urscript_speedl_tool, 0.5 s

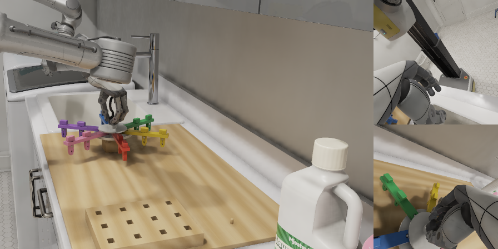R -215 424 1404, 0 100 0, 94 0 -34, 19, tips 15 31 134, 25 64 135, 6 67 135, -11 61 132. L -502 355 1771, 0 100 0, 37 0 93, 38, tips 14 -23 134, 26 -77 136, 7 -77 136, -11 -43 71. Base. Camera 541, 1 30 95, 100 -4 0

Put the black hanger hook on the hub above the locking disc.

speedl(in_tool([-0.003, -0.002, 0.001, 0.00, 0.00, 0.06]), a=5) # right
rq_move(205) # right
set_thumb([0.006, -0.036, 0.010]) # right
set_index([0.003, 0.016, 0.004]) # right
set_middle([0.000, 0.014, 0.004]) # right
set_ring([0.000, 0.000, 0.000]) # right
speedl(in_tool([-0.001, -0.001, -0.001, 0.00, 0.00, 0.00]), a=5) # left
rq_move(162) # left
set_thumb([0.000, 0.000, 0.000]) # left
set_index([0.000, 0.000, 0.000]) # left
set_middle([0.000, 0.000, 0.000]) # left
set_ring([0.000, 0.000, 0.000]) # left
set_base([0.000, 0.000, 0.000])
